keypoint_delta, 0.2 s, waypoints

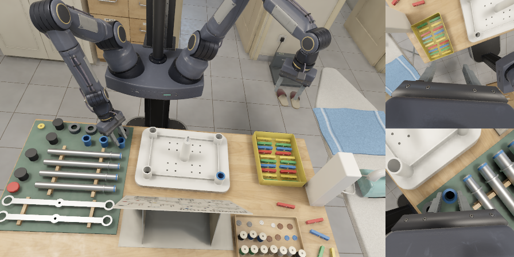R -188 1005 684, 36 91 -23, -54 0 -84, 37. L 437 680 727, 0 100 0, -90 0 44, 66. Base. Camera 1061, 10 79 61, 99 -13 0

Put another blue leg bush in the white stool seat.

R501480498492501489509502514 L500500500 B500500500
